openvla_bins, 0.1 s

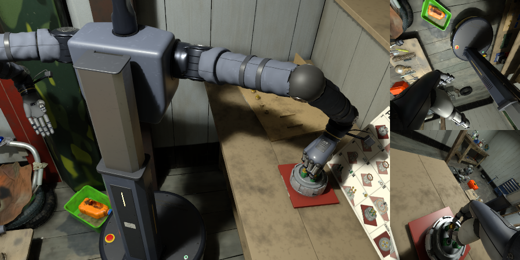R 407 148 1157, 1 72 69, -77 45 -46, 9, tips 15 30 124, 15 64 125, 7 43 70, -10 41 65, -21 39 58. L -576 -33 1333, 59 61 -52, 9 -70 -71, 96, tips 15 12 123, 21 -106 124, 4 -106 125, -13 -107 122, -28 -104 102. Base. Camera 1798, -1 -73 -69

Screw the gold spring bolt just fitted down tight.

128 128 128 128 100 103 23 128 128 128 128 128 128 128 128 128 128 128 128 128 128 128 128 128 128 128 128 128 255 128 128 128 128 128 128 128 128 128 128 128 128 128 128 128 128 128 128
